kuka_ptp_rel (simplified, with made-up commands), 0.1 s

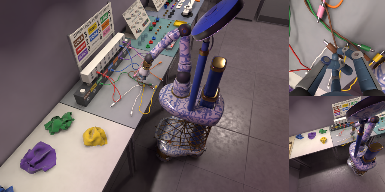R joints 77 25 91 140 -51 34 -120, 406 27 921, 28 3 -96, -95 14 -27, 15, tips 0 28 103, 10 2 145, -8 -1 144. Torso joints 497. Base. Camera -143 1226 2169, 27 -62 -74, -92 -39 -1

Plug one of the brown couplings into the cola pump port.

PTP_REL {A1 -7.26, A2 -0.79, A3 -3.68, A4 -1.31, A5 -1.78, A6 -1.61, A7 2.19}
GRIP(11.3)
